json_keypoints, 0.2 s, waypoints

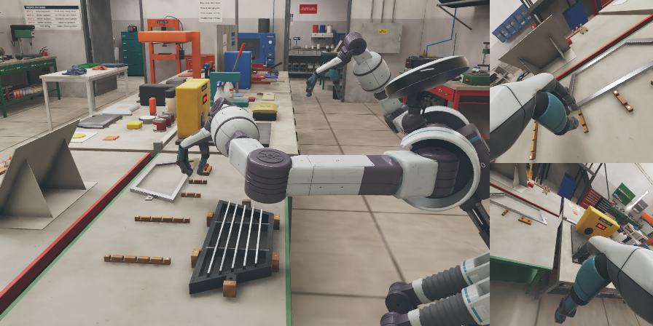R 582 -444 1196, 0 0 -100, 100 0 0, 119, tips 21 -14 152, 30 130 154, 6 130 155. L 886 197 985, 0 1 -100, -93 -38 0, 15, tips 21 -41 153, 34 -76 155, 9 -76 154. Base. Camera 109 1454 1489, 40 -86 -31, -91 -42 0
{"right": {"points": [582.2, -444.1, 1316.0, 512.7, -444.4, 1196.0, 651.7, -444.4, 1195.9], "thumb": [21.3, -13.6, 151.9], "index": [29.9, 129.6, 153.6], "middle": [5.8, 130.3, 154.5]}, "left": {"points": [885.9, 195.4, 1104.5, 869.7, 190.0, 984.5, 902.1, 203.1, 984.6], "thumb": [21.4, -40.5, 153.5], "index": [34.2, -76.0, 155.1], "middle": [8.7, -75.8, 154.5]}, "base": [0.0, 0.0, 0.000]}

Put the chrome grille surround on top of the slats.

{"right": {"points": [582.0, -444.6, 1315.8, 512.6, -444.5, 1195.8, 651.6, -444.6, 1195.9], "thumb": [21.2, -13.5, 151.9]}, "left": {"points": [949.4, 117.6, 1103.4, 939.3, 113.1, 982.6, 971.2, 127.3, 984.5], "thumb": [21.6, -40.6, 153.5], "middle": [8.7, -75.9, 154.6]}, "base": [0.1, 0.0, 0.001]}
